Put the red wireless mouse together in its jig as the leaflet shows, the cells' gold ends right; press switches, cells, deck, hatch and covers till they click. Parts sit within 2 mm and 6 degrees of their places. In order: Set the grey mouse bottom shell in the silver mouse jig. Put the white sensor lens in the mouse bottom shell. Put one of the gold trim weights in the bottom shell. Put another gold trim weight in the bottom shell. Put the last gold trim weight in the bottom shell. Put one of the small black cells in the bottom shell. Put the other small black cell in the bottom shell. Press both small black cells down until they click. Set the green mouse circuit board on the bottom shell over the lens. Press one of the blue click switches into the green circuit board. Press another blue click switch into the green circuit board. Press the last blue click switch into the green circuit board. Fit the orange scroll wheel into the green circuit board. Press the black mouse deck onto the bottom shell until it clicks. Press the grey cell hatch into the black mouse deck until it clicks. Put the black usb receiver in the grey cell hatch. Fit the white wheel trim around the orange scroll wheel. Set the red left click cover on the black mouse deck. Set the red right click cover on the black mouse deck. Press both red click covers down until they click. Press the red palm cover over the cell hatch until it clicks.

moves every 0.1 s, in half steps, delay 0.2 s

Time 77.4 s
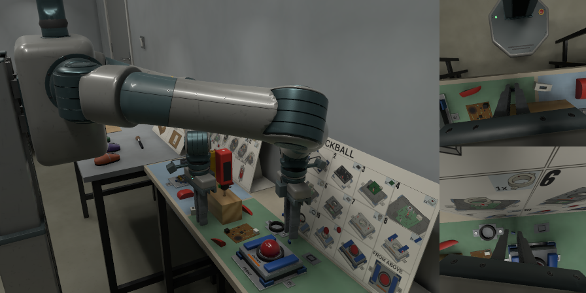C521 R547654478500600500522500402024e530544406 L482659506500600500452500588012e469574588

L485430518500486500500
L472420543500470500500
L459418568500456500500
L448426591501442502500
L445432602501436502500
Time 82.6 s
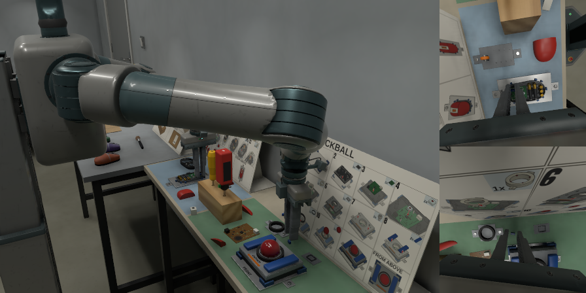C521 R547655478500600500521500402024e530544406 L478656585500600500410500456012e418568642

R498516501
R498514501
R497512499 L498496501
L498486501
R497502499500500500483 L498472501
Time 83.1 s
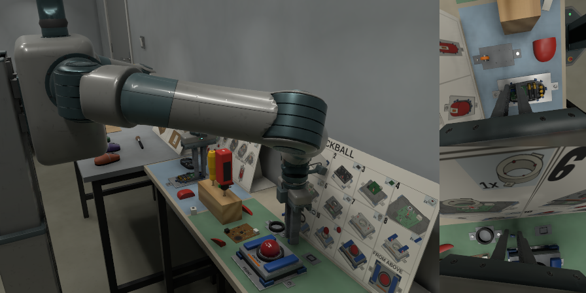C521 R547658478500600500521500402024e530547407 L478656585500600500410500456018e418568642

L494450502
R498500501 L488436508
L464438531
L440450555500498500540
R498498501 L411464582500498500540e389460547
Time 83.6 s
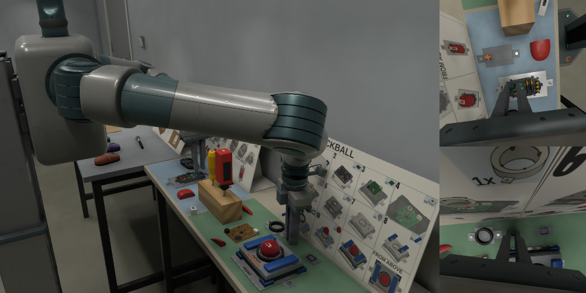C521 R547659478500600500521500402012e530547407 L477648586500600500410500456018e417565643

R498494501 L395472596500496500540e364460547
R498486501 L385478605500496500525e346456542
R498472501 L381482606e341460529
R496454508500498500500 L383486604e340460519
R492444521500494500500 L388490600501498502500
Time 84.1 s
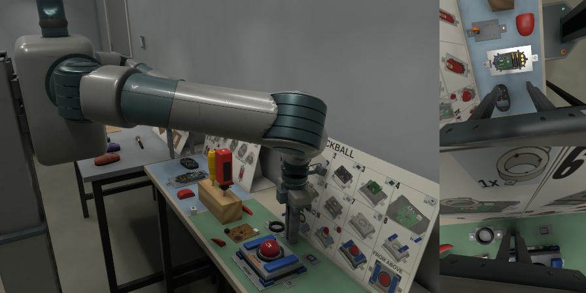C521 R547658478500600500521500402012e530546407 L455641607501600500411501454076e386554654

R482446554500484500500 L401496589501496502500
R474458588500474500500e524480579 L414502579
R467472616498462501500 L437516559
R463482630500454500500 L457526542500498500500
R458486634500448500500 L477530520
